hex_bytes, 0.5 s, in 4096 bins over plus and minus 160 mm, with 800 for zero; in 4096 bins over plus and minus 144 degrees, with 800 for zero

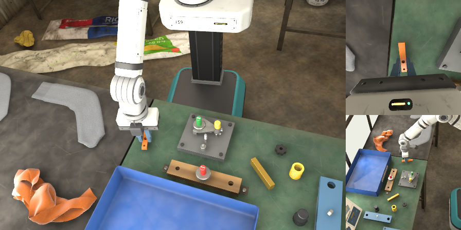R -174 768 499, 0 100 0, 100 0 -7, 15. Camera 792, -9 80 60, 99 12 0

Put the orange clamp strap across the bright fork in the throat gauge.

7BDBC44AC7FF801861FFD
